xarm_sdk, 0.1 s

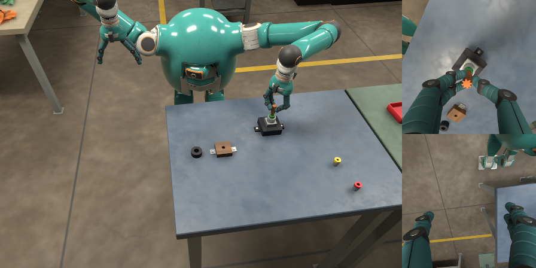R 305 -317 253, 0 0 -100, 0 100 0, 126, tips 0 -75 146, 12 74 147, -12 74 147. L 464 267 124, -3 -2 -100, 78 63 -4, 7, tips 0 12 145, 12 -12 146, -12 -12 146. Base. Camera 1278 -59 912, -66 3 -75, 5 100 0
right.set_servo_cartesian([304.6, -316.9, 252.5, 180.0, 0.1, 180.0])
right.set_gripper_position(850)
right.move_thumb(0.0, -74.9, 145.6)
right.move_index(11.5, 73.6, 146.7)
right.move_middle(-11.5, 73.6, 146.7)
left.set_servo_cartesian([463.5, 267.4, 123.8, -178.0, -0.5, 129.1])
left.set_gripper_position(50)
left.move_thumb(0.0, 12.1, 145.1)
left.move_index(11.5, -12.4, 146.3)
left.move_middle(-11.5, -12.4, 146.3)
base.move(0.0, 0.0, 0.0)

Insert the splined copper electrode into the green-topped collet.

right.set_servo_cartesian([304.6, -317.0, 252.4, 180.0, 0.0, 180.0])
left.set_servo_cartesian([463.5, 267.4, 123.1, -178.0, -0.5, 129.1])
left.set_gripper_position(52)
left.move_thumb(0.0, 13.7, 145.1)
left.move_index(11.5, -12.9, 146.3)
left.move_middle(-11.5, -12.5, 146.3)
